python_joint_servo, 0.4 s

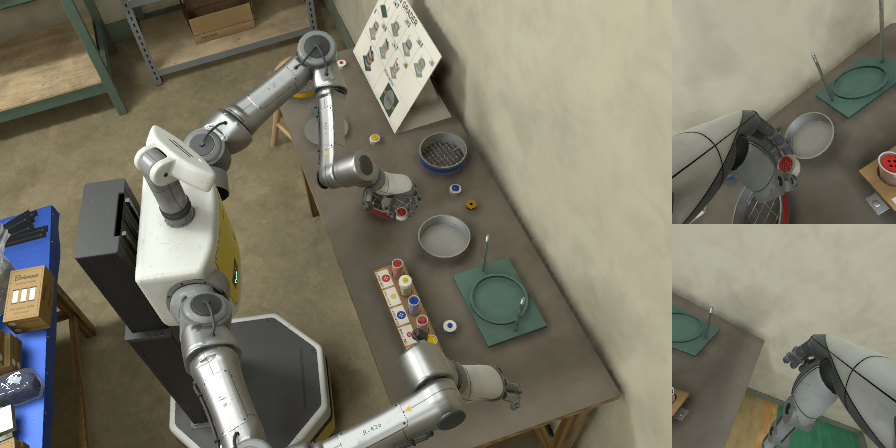R joints 75 94 -59 90 -87 66 -163, 623 -451 302, 0 0 -100, 100 0 0, 104, tips 9 -10 133, 25 112 135, 7 113 135, -11 113 131. L joints 89 60 -93 138 49 -84 113, 560 132 137, 0 0 -100, -99 -17 0, 24, tips 15 -30 134, 26 -70 136, 6 -69 135, -11 -46 60. Torso joints 649. Base. Camera 428 -920 1597, -2 58 -81, 99 -10 -10
right.servo_j([1.307, 1.633, -1.035, 1.570, -1.523, 1.155, -2.838])
right.gripper.move(0.104)
right.move_thumb(0.009, -0.010, 0.133)
right.move_index(0.025, 0.112, 0.135)
right.move_middle(0.007, 0.113, 0.135)
right.move_ring(-0.011, 0.113, 0.131)
left.servo_j([1.546, 1.043, -1.628, 2.406, 0.850, -1.458, 1.980])
left.gripper.move(0.024)
left.move_thumb(0.015, -0.030, 0.134)
left.move_index(0.026, -0.070, 0.136)
left.move_middle(0.006, -0.069, 0.135)
left.move_ring(-0.011, -0.046, 0.060)
torso.move(0.649)
base.move(0.000, 0.000, 0.000)

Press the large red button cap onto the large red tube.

right.servo_j([1.306, 1.633, -1.035, 1.573, -1.524, 1.153, -2.835])
left.servo_j([1.624, 0.756, -1.598, 2.349, 0.952, -1.614, 2.182])
left.gripper.move(0.009)
left.move_thumb(0.017, -0.067, 0.119)
left.move_index(0.022, -0.049, 0.128)
left.move_middle(0.006, -0.052, 0.127)
left.move_ring(-0.011, -0.045, 0.061)
torso.move(0.650)
